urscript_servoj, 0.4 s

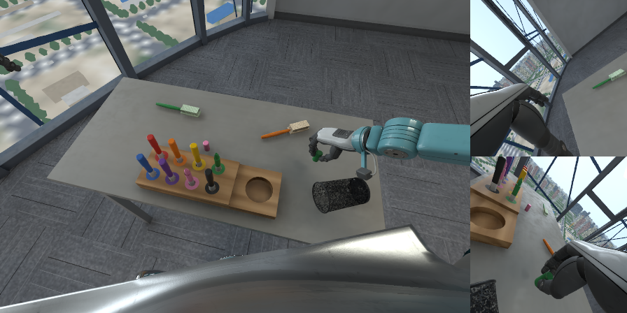R joints 52 79 -85 115 42 -22 29, 401 -316 75, 5 2 -100, 85 52 5, 12, tips 15 33 124, 21 59 125, 4 62 125. L joints 44 56 -12 97 60 -76 4, 559 410 308, 14 -3 -99, -98 17 -14, 96, tips 15 12 123, 21 -106 124, 4 -106 125. Torso joints 326. Base. Head -10 60. Camera 127 -12 616, 50 -9 -86, -18 -98 0
servoj([0.9041, 1.3717, -1.4826, 2.0100, 0.7275, -0.3811, 0.5091]) # right
rq_move(222) # right
set_thumb([0.015, 0.033, 0.124]) # right
set_index([0.021, 0.059, 0.125]) # right
set_middle([0.004, 0.062, 0.125]) # right
servoj([0.7724, 0.9709, -0.2125, 1.6939, 1.0447, -1.3264, 0.0766]) # left
rq_move(0) # left
set_thumb([0.015, 0.012, 0.123]) # left
set_index([0.021, -0.106, 0.124]) # left
set_middle([0.004, -0.106, 0.125]) # left
set_torso([0.326])
set_base([0.000, 0.000, 0.0000])
set_head([-0.1806, 1.0396])

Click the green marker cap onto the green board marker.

servoj([0.9616, 1.1998, -1.4317, 2.1887, 0.5568, -0.7191, 0.7664]) # right
rq_move(255) # right
set_thumb([0.015, 0.039, 0.123]) # right
set_index([0.021, 0.055, 0.124]) # right
set_middle([0.004, 0.059, 0.124]) # right
servoj([0.7714, 0.9705, -0.2124, 1.6934, 1.0447, -1.3254, 0.0761]) # left
set_base([0.000, 0.000, -0.0001])
